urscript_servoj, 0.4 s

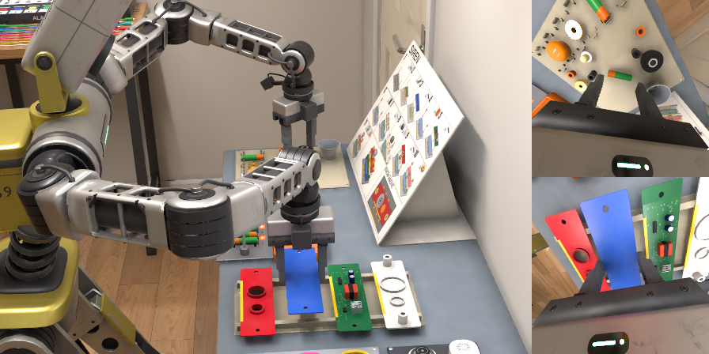R joints 103 43 -107 105 -83 80 -27, 434 -175 59, 0 0 -100, 100 -6 0, 57. L joints 110 53 -122 85 -76 76 -29, 491 338 53, -1 0 -100, 84 55 -1, 57. Torso joints 371. Base. Camera 306 -1413 912, 5 88 -47, 100 -8 -5
servoj([1.7957, 0.7526, -1.8679, 1.8389, -1.4487, 1.3913, -0.4625]) # right
rq_move(123) # right
servoj([1.9255, 0.9239, -2.1288, 1.4910, -1.3280, 1.3299, -0.5118]) # left
rq_move(123) # left
set_torso([0.371])
set_base([0.000, 0.000, 0.0000])

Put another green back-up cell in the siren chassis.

rq_move(137) # right
servoj([1.9063, 0.9212, -2.1309, 1.4951, -1.3385, 1.3095, -0.5126]) # left
